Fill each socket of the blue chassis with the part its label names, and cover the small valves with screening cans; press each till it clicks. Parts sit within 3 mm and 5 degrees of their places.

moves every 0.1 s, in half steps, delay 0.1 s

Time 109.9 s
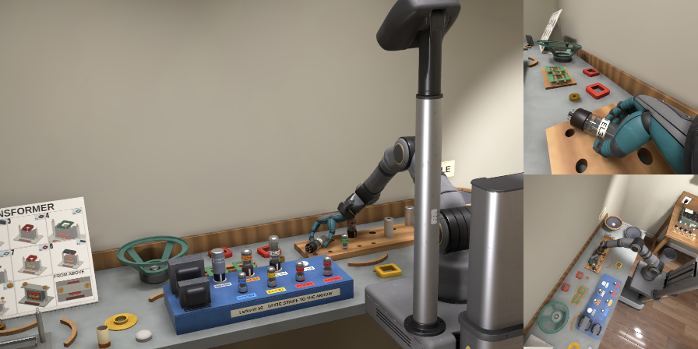C517 R534694702464582455422500562034t513517604i518561605m504566606e594611649

Rt500504500i500496500
Rt500504500i500496500
Rt500501500i500498500
Rt500503499m500498499
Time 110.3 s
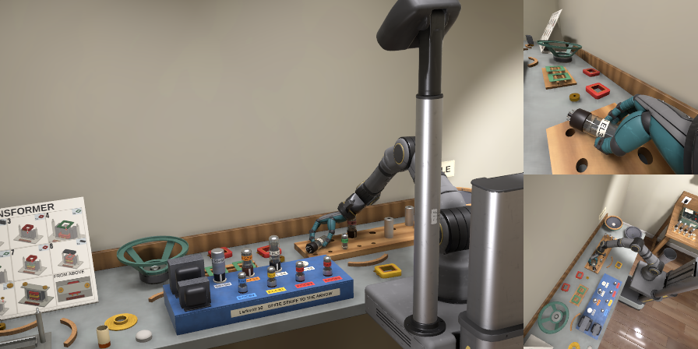C517 R534694702464582455422500562030t513520605i518558605m504566605e594611649

Rt500507498i500496499m500497499
hold
R502496500t501507499i500494499m500497500
R502478500
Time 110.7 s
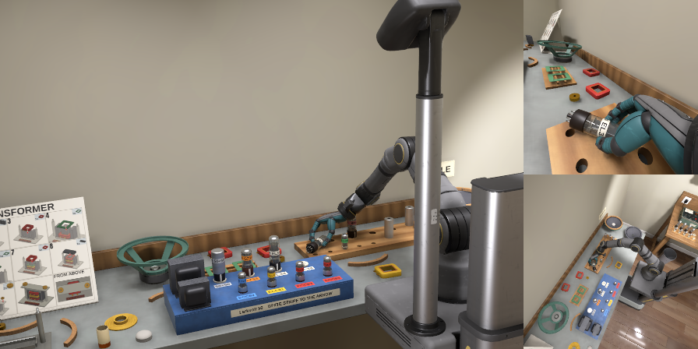C517 R534694702464582455422500562027t512522604i518558605m504564605e594611649

R500456500500500498500
R498448500505502492500i499493498m500498500
R498454498511504485500t501507499
R498466498518508477500
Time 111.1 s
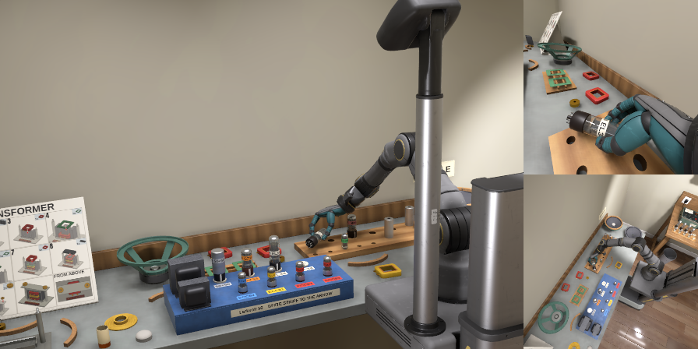C517 R534687702467585458423501563026t512521604i518558605m504562605e593606645

R496472498524508470500
R494476500527510464500
R494478498529510464500
R494480498529510464500
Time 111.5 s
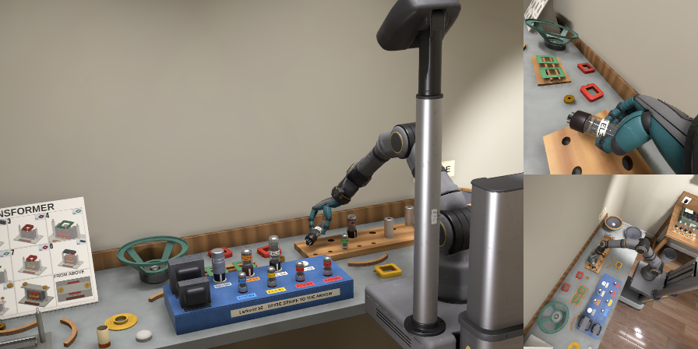C517 R533683702483595474427506568026t512521604i517558605m504561605e588598636

R494480498529510464500
R492482501529510464500
R492482501529510464500
R492484501527508464500
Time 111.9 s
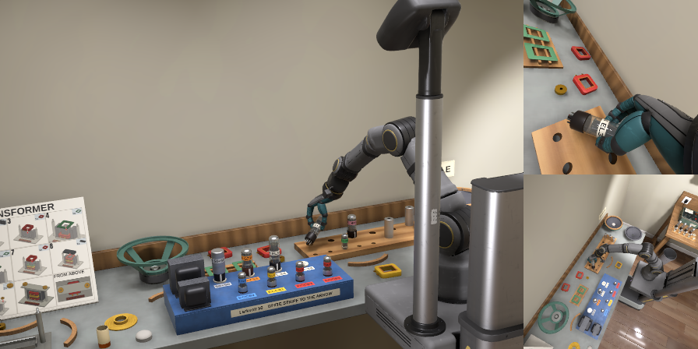C517 R533680702504600492433509574026t512521604i517558605m504561605e581595627

R490484501527508464500
R490486503529510464500
R490488503529510464500
R490488503529510464500
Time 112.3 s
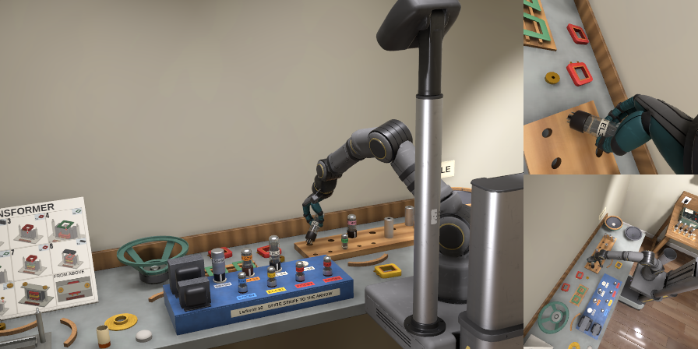C517 R532678703525596508439509579026t512521604i517558605m504561605e570596617

R488488503529510464500
R488488505529510464500
R488490505529510464500t502507499e428566447
R486492507529510464500
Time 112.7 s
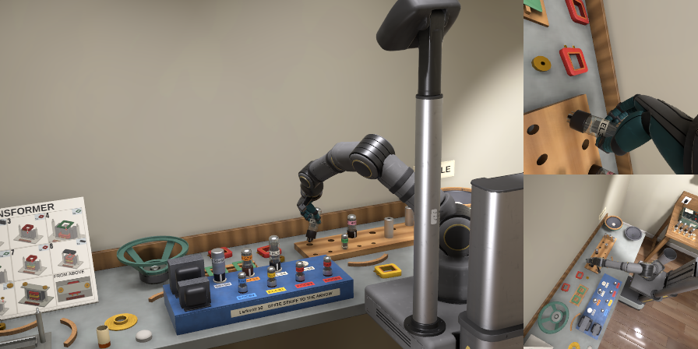C517 R530676704547586522446508584026t512521605i517558605m504561605e557605607

R484492507529510464500
R485494509529510464500
R485496511528508466500
R485506511524508470500
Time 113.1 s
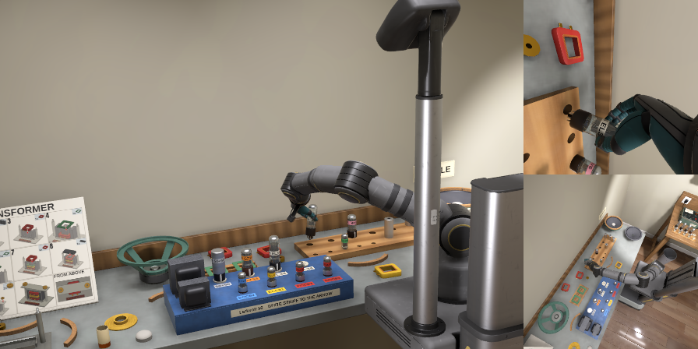C517 R528674706565568533453503588026t513521605i517558605m504561605e548619602

R487514513520506474500
R493522509
R498526506
R502520502
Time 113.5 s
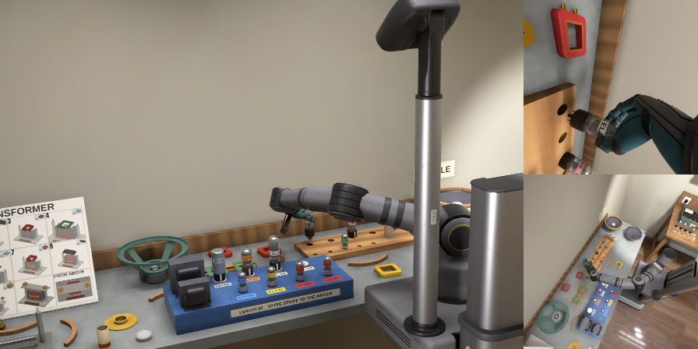C517 R526677708573557536455500589026t513521605i517558605m504561605e544628603

R502514502500500500500
hold
hold
hold
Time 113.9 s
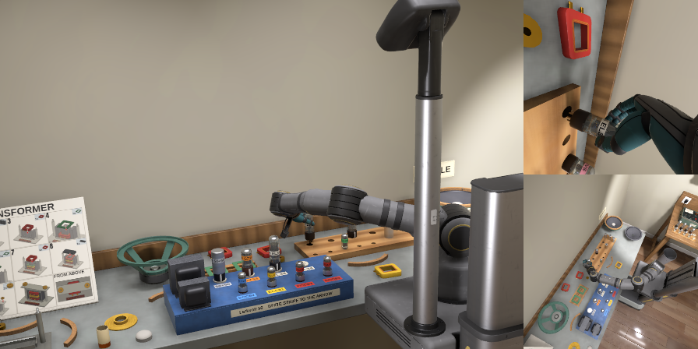C517 R526679708573557536455500589026t513521605i517558605m504561605e544630603

R500504500500500504500
R500508500498500506500
R500512500498500506500
R502510502
R502510502
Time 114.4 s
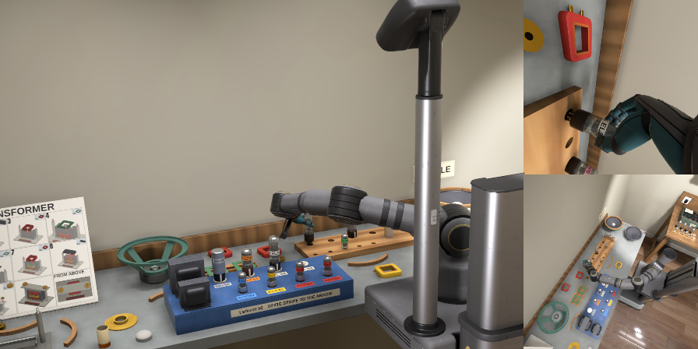C517 R526680708572560536455499590026t513521605i517558605m504561605e544630603

R502508500
R502506500
R502506500
hold
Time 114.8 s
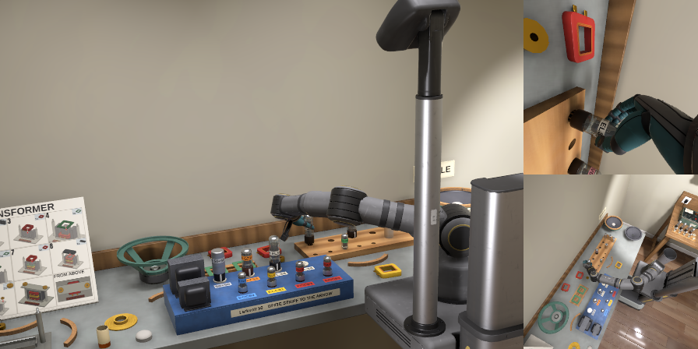C517 R526682708572560536455499589026t513521605i517558605m504561605e544630603

hold
hold
R500502502
R500506502
hold
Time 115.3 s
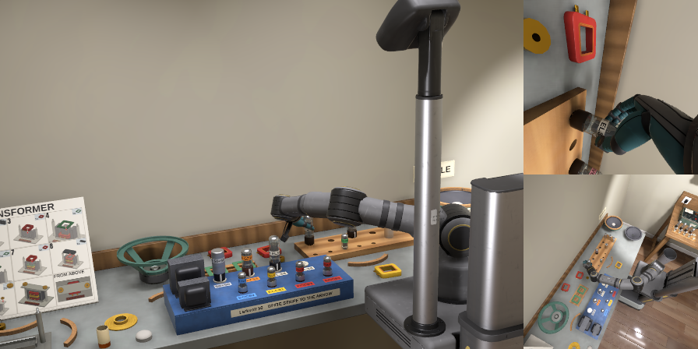C517 R526683708572560536455499590026t513521605i517558605m504561605e544631603

R502502500
hold
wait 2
R502502500t500504499i500497499
R502504502t500499500i500499500
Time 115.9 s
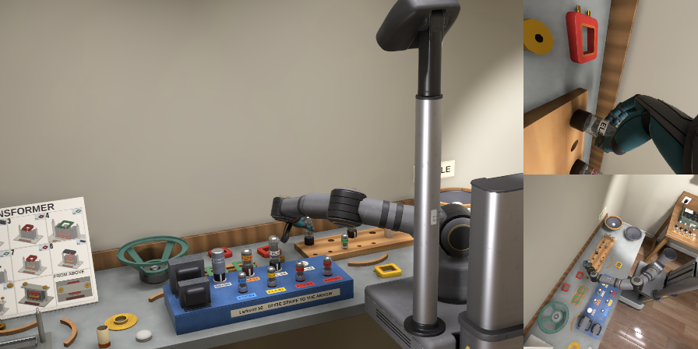C517 R526683708572560536455499589026t513521605i517558605m504561605e544631603

Ri500501500m500501500
Rt500498500i500502500m500502500
R502500500t500498500i500502500m500503500
R502496500t500497500i500503500m500504500
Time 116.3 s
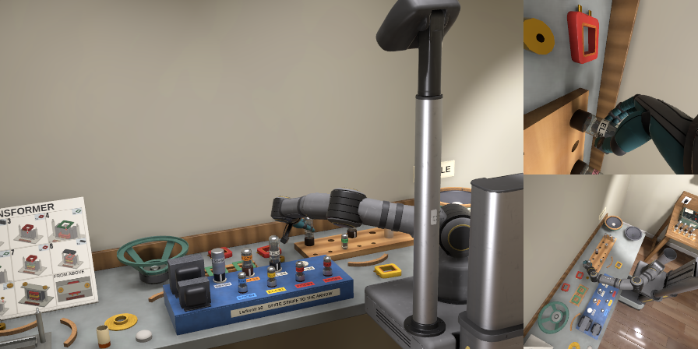C517 R526684708572560536455499589029t513519605i518560605m504563605e544631603

R500474500t500491500i500508500m500509500
R502448500t500489500i500511500m500510500
R502434500m500506500
R502438502498498500500m500501500
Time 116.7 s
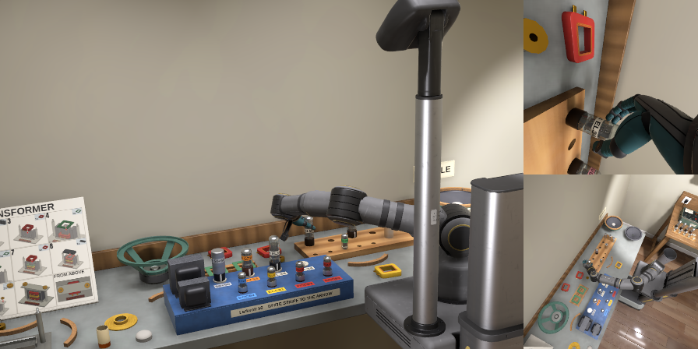C517 R526678708572560536455499589047t513510605i518569605m504572605e545627603

R502458502490490505500
R504474502483478509500
R506486500477470514500
R506490500475466514500
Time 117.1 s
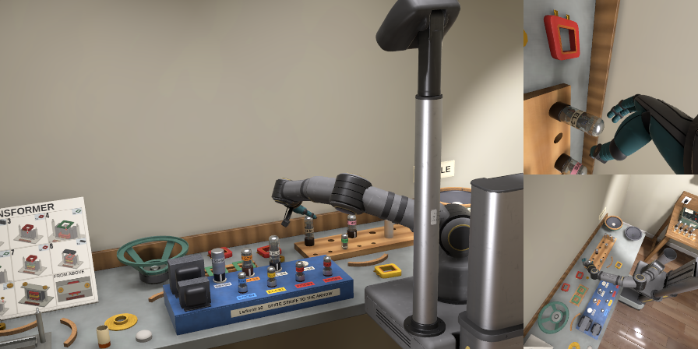C517 R526671708567564538448504585052t513508605i518572605m504572605e548617603

R504492500475466514500
R504492502473466514500
R504492502473466514500
R504492502473466514500
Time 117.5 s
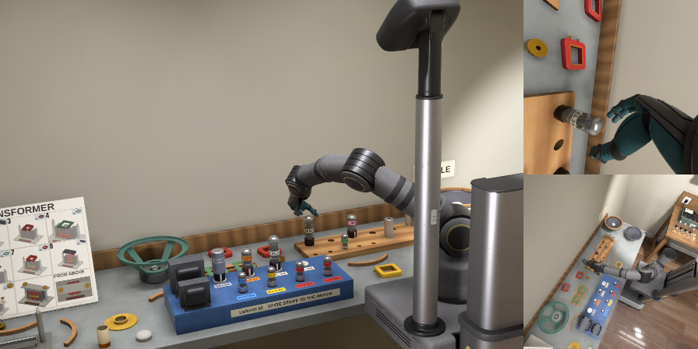C517 R526671708553575539431511572052t513507605i518572605m504572605e558604608

R504492502473464514500
R504490502473464516500
R506490502473464516500
R506490502473466516500
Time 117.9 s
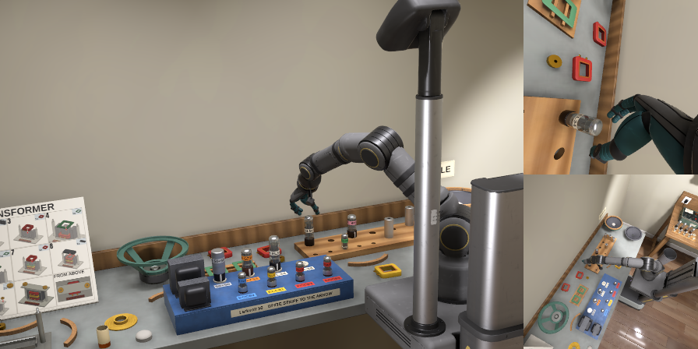C517 R526670708538585535416515553052t513507605i518572605m504572605e571596618

R504490504473466514500
R504492504473464514500
R504492504473464514500
R504494504473464516500
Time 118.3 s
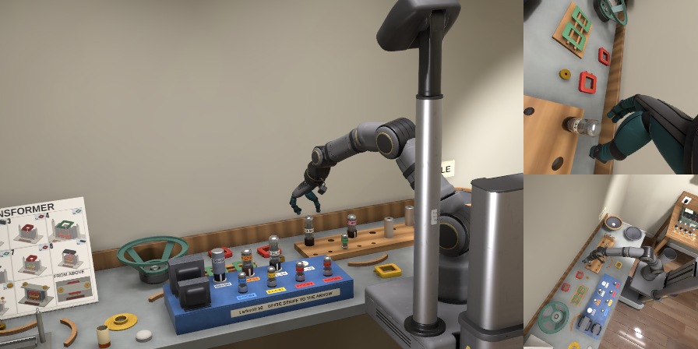C517 R526669708525592529407515534052t513507605i518572605m504572605e579595626

R504494504473464516500
R504494504473464516500
R504494504473466514500
R504494502475466514500
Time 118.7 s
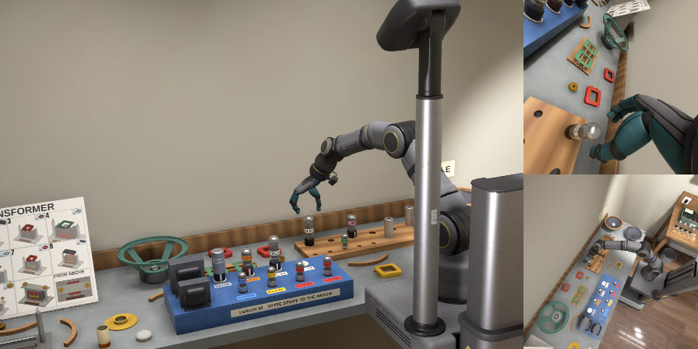C517 R526668708510598515401509508052t513507605i518572605m504572605e586601637

R506498502475468512500
R506500500477470512500
R504506500
R502510500492490505500
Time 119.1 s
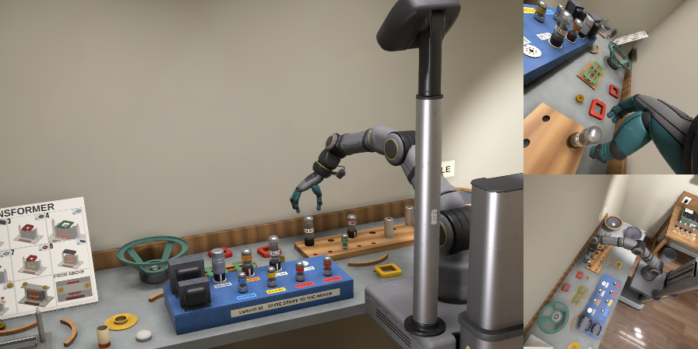C517 R526667708501600502401501488052t513507605i518572605m504572605e587609645

hold
R502504500
hold
hold
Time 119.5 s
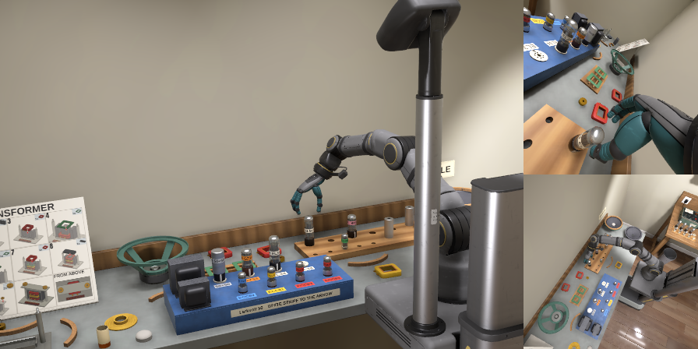C517 R527669707500600500401500485052t513507605i518572605m504572605e587610645

R502498500500516500500
R502498500500530500500
R502498498500542500500
R500498500500544500500e497458464
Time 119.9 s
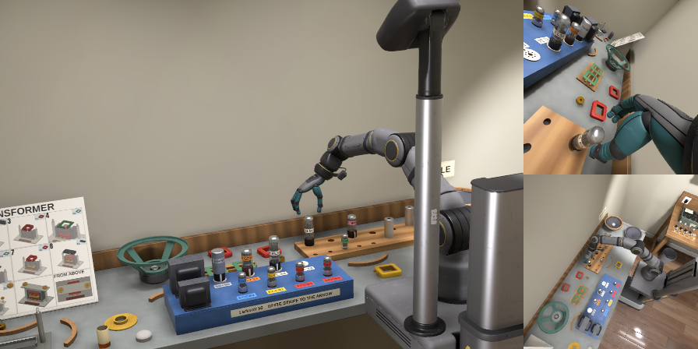C517 R527669707500600500400500499052t513507605i518572605m504572605e588606643

R500498500500546500500
R502500500500546500500
R502500500500546500500
R502498500502546500500
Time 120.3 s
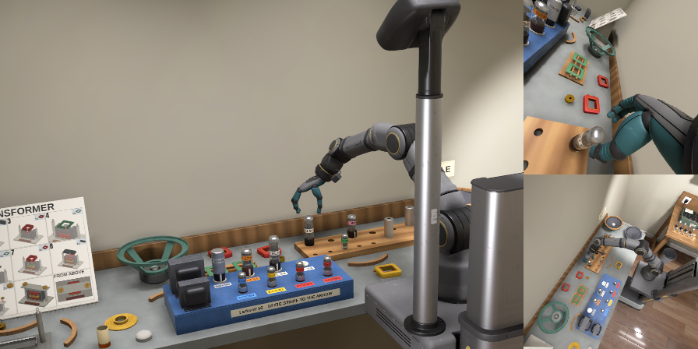C517 R527669707500600500404500528052t513507605i518572605m504572605e587599636

R500498500502546500500
R500498500502546500500
R502498500500544500500
R502498500500540500500
